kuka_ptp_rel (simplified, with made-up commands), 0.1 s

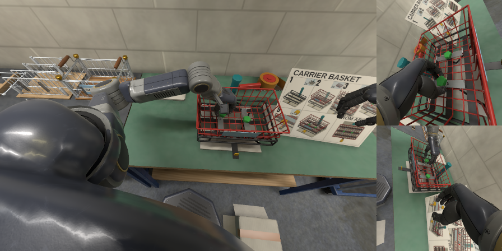R joints 52 82 -56 68 102 -99 -56, 525 -285 278, 0 0 -100, 26 97 0, 30, tips 15 24 124, 21 70 125, 4 69 125, -13 70 122, -27 72 109. L joints 43 67 -82 108 56 -69 23, 477 69 143, 1 0 -100, -78 62 0, 24, tips 15 -27 124, 24 -66 125, 6 -66 125, -10 -43 56, -22 -42 51. Torso joints 621. Base. Head 28 58. Camera 95 31 618, 47 24 -85, 46 -89 0

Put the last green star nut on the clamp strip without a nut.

R: PTP_REL {A1 -0.01, A2 0.00, A3 0.00, A4 -0.05, A5 0.00, A6 -0.01, A7 -0.04}
R: GRIP(30.0)
L: PTP_REL {A1 -0.11, A2 -0.40, A3 -0.43, A4 -0.33, A5 -0.34, A6 0.38, A7 -0.36}
L: GRIP(9.2)
